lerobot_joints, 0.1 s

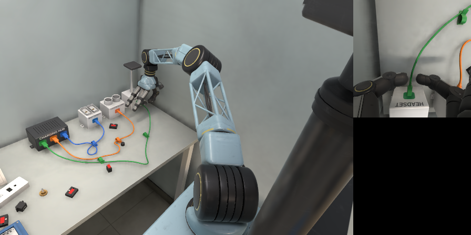R joints 51 72 38 51 -35 71 -107, 771 -517 76, -5 8 -100, 8 99 8, 15, tips 0 -20 157, 30 125 157, 0 18 160, -30 125 157. Torso joints 538. Base. Camera -38 425 879, 43 -69 -58, -79 -60 12
{"j1.pos": 51.4, "j2.pos": 71.8, "j3.pos": 37.5, "j4.pos": 51.2, "j5.pos": -35.2, "j6.pos": 71.1, "j7.pos": -107.3, "grip.pos": 10, "thumb_x.pos": 0.0, "thumb_y.pos": -20.3, "thumb_z.pos": 157.5, "index_x.pos": 30.3, "index_y.pos": 124.6, "index_z.pos": 157.0, "middle_x.pos": 0.0, "middle_y.pos": 18.3, "middle_z.pos": 160.3, "ring_x.pos": -30.3, "ring_y.pos": 124.7, "ring_z.pos": 156.9, "t1.pos": 538.3, "forward.pos": 0.0, "left.pos": 0.0, "turn_left.pos": 0.0}

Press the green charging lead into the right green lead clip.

{"j1.pos": 53.6, "j2.pos": 68.9, "j3.pos": 37.7, "j4.pos": 56.5, "j5.pos": -34.7, "j6.pos": 69.8, "j7.pos": -106.7, "grip.pos": 10, "thumb_x.pos": 0.0, "thumb_y.pos": -21.0, "thumb_z.pos": 158.0, "index_x.pos": 30.3, "index_y.pos": 125.5, "index_z.pos": 156.8, "middle_x.pos": 0.0, "middle_y.pos": 18.5, "middle_z.pos": 160.5, "ring_x.pos": -30.3, "ring_y.pos": 125.1, "ring_z.pos": 157.2, "t1.pos": 538.1, "forward.pos": -0.1, "left.pos": 0.0, "turn_left.pos": 0.0}
